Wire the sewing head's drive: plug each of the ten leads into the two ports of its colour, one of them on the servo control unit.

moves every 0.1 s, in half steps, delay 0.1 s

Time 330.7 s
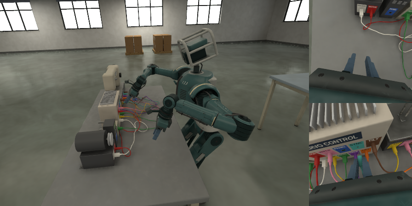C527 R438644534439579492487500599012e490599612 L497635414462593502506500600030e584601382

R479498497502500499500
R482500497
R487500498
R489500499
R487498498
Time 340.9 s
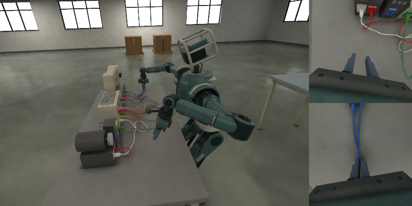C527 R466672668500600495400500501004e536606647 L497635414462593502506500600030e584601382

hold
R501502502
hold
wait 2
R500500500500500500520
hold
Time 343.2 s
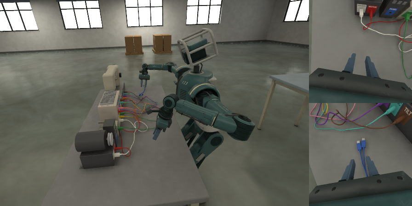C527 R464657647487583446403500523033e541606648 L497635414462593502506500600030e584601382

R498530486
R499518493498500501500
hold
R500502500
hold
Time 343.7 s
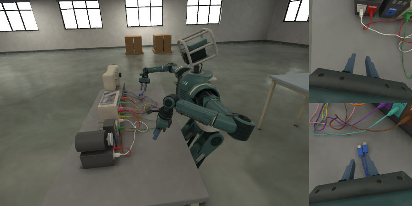C527 R464663642485579440403500526033e541606648 L497635414462593502506500600030e584601382

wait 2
R498498494
R497498487
R494498476
R491498465
R488498460
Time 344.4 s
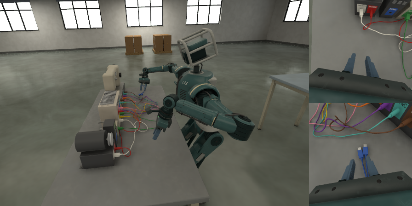C527 R463663638484579441403500526033e542606648 L497635414462593502506500600030e584601382

R488498460
R488498460500498500500
R489500457
R489502457
R490506461500498500500
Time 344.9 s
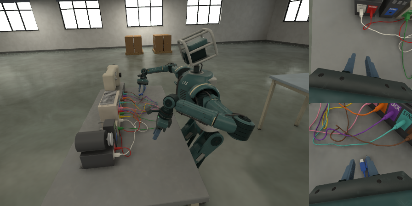C527 R460662626485579441403500525033e541606648 L497635414462593502506500600030e584601382

R491516468
R494528478
R498532494
R502530509
R507518526
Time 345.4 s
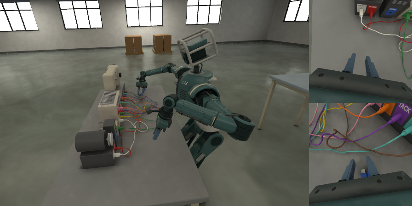C527 R458668621486579441403500524033e539607647 L497635414462593502506500600030e584601382

R509506537
R510502542
R510502539
R508500533
R507500526
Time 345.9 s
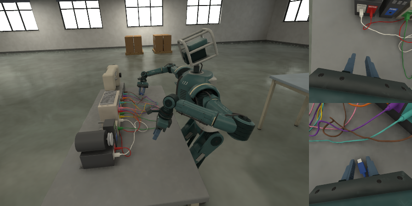C527 R460670630486579440403500524033e539607647 L497635414462593502506500600030e584601382

R503500516
R501500507
hold
hold
hold
R501502502500496500500
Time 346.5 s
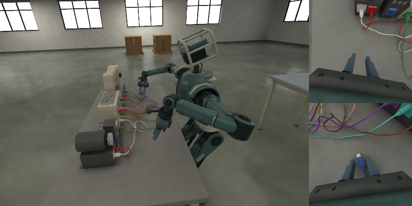C527 R461670634485579440403500524033e539607647 L497635414462593502506500600030e584601382

R500502503500492500500
R500500503500486500500
R500500500500482500500
R500500500500482500500
R498500501500484500500
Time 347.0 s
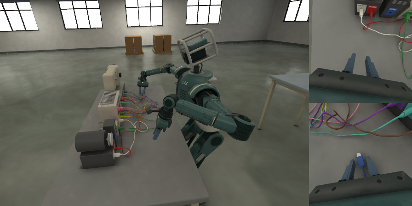C527 R461670634491579439401500514033e536608646 L497635414462593502506500600030e584601382

R498500501500490500500
R500500500500496500500
hold
hold
R500500500500500500467
hold
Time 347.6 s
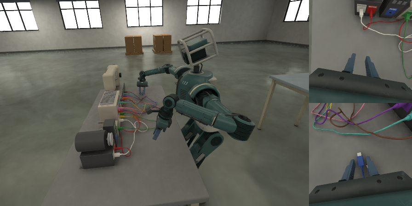C527 R461670634496579439400500506033e533608645 L497635414462593502506500600030e584601382

hold
hold
hold
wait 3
R500492500
R503478497
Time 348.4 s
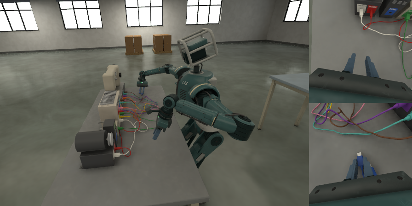C527 R461670634496579439400500506017e533608645 L497635414462593502506500600030e584601382

R508448488500504500500
R514422474500508500500
R521404457500514500500
R525398443499522498500
R527402434499526498500
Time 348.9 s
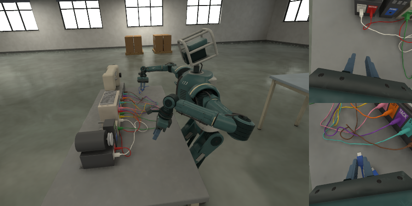C527 R465651627491579440401500515017e546605648 L497635414462593502506500600030e584601382

R529410427499528498500e555508505 Le499500498
R525418419499532498500
R520426413497534500500
R517438405497536500500
R513448400499538498500
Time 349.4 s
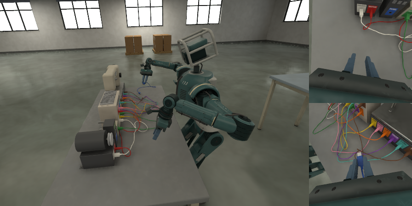C527 R471628605473579445410500543017e557607649 L497635414462593502506500600030e584601382

R507460396499538498500
R501470392497538500500
R497480391497540500500
R491490390499540498500
R483500390499538498500
